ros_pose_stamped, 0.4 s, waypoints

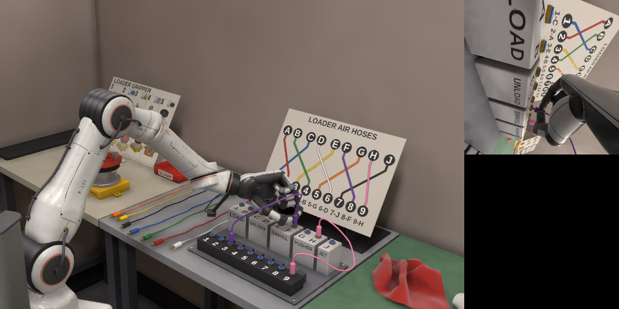R 553 -509 117, -39 -84 -39, 89 -45 9, 0, tips 25 53 154, 27 80 156, 9 64 89, -14 61 79, -31 59 72. Base. Camera -937 -659 890, 91 21 -36, 23 -97 2
pose: {position: {x: 0.5533, y: -0.5090, z: 0.1172}, orientation: {x: 0.722, y: 0.416, z: -0.451, w: 0.319}}
gripper: {position: 0.0000}
thumb: {thumb_x: 0.0255, thumb_y: 0.0532, thumb_z: 0.1540}
index: {index_x: 0.0270, index_y: 0.0796, index_z: 0.1563}
middle: {middle_x: 0.0092, middle_y: 0.0643, middle_z: 0.0886}
ring: {ring_x: -0.0140, ring_y: 0.0612, ring_z: 0.0794}
little: {little_x: -0.0310, little_y: 0.0594, little_z: 0.0720}
base: {forward: 0.0000, left: 0.0000, turn_left: 0.000}

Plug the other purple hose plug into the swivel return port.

pose: {position: {x: 0.5520, y: -0.5057, z: 0.1043}, orientation: {x: 0.725, y: 0.414, z: -0.449, w: 0.318}}
thumb: {thumb_x: 0.0309, thumb_y: 0.0763, thumb_z: 0.1405}
index: {index_x: 0.0303, index_y: 0.0579, index_z: 0.1425}
middle: {middle_x: 0.0092, middle_y: 0.0644, middle_z: 0.0886}
ring: {ring_x: -0.0143, ring_y: 0.0612, ring_z: 0.0793}
little: {little_x: -0.0303, little_y: 0.0590, little_z: 0.0724}
base: {forward: 0.0000, left: 0.0000, turn_left: 0.001}
